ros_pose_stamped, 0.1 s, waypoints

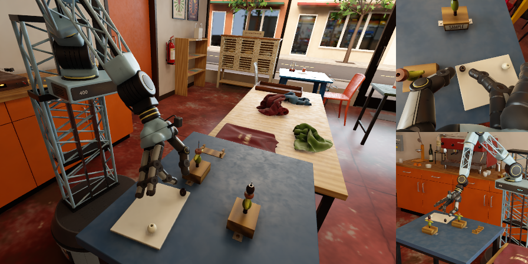R 786 -125 78, 60 -2 -80, 0 -100 2, 30, tips 0 -28 176, 30 125 157, 0 26 178, -30 122 159. Camera 1098 -504 472, -49 74 -46, 82 57 6
pose: {position: {x: 0.7857, y: -0.1252, z: 0.0777}, orientation: {x: 0.949, y: 0.004, z: 0.315, w: 0.011}}
gripper: {position: 0.0300}
thumb: {thumb_x: 0.0000, thumb_y: -0.0275, thumb_z: 0.1761}
index: {index_x: 0.0303, index_y: 0.1248, index_z: 0.1566}
middle: {middle_x: 0.0000, middle_y: 0.0258, middle_z: 0.1780}
ring: {ring_x: -0.0303, ring_y: 0.1222, ring_z: 0.1592}

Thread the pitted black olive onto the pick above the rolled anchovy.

pose: {position: {x: 0.7876, y: -0.1274, z: 0.0773}, orientation: {x: 0.949, y: 0.003, z: 0.316, w: 0.013}}
gripper: {position: 0.0301}
thumb: {thumb_x: 0.0000, thumb_y: -0.0274, thumb_z: 0.1761}
index: {index_x: 0.0303, index_y: 0.1248, index_z: 0.1570}
middle: {middle_x: 0.0000, middle_y: 0.0261, middle_z: 0.1779}
ring: {ring_x: -0.0303, ring_y: 0.1255, ring_z: 0.1560}
